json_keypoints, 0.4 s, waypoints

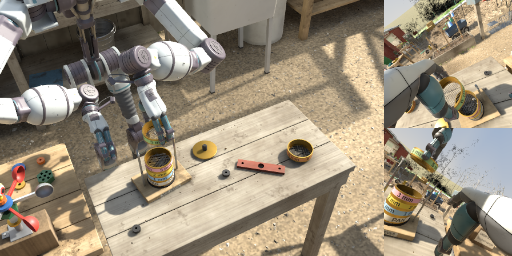R 503 -194 932, 59 -13 -79, 77 -18 61, 119, tips 21 -14 151, 33 130 154, 9 130 155. L 621 -37 1065, 1 1 -100, -100 -3 -1, 95, tips 21 -2 153, 34 -117 156, 9 -118 154. Base. Camera 1568 -449 2088, -61 36 -71, 55 83 -5
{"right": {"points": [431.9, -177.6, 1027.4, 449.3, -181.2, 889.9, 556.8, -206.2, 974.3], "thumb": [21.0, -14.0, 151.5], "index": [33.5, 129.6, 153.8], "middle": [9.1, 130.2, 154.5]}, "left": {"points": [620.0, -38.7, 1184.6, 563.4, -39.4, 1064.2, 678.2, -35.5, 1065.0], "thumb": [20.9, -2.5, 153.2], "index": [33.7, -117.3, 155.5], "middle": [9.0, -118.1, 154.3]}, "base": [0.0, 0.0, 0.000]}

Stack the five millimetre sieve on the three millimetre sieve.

{"right": {"points": [431.9, -177.4, 1027.8, 449.3, -180.9, 890.3, 556.8, -205.9, 974.8], "thumb": [21.0, -14.3, 152.2], "index": [34.3, 129.5, 153.9], "middle": [9.1, 130.3, 154.5]}, "left": {"points": [620.3, -50.8, 1185.2, 570.4, -50.9, 1065.2, 670.3, -50.6, 1065.2], "thumb": [21.9, -31.6, 152.2], "index": [31.7, -108.3, 156.5], "middle": [9.0, -100.1, 153.3]}, "base": [-0.1, -0.1, 0.000]}
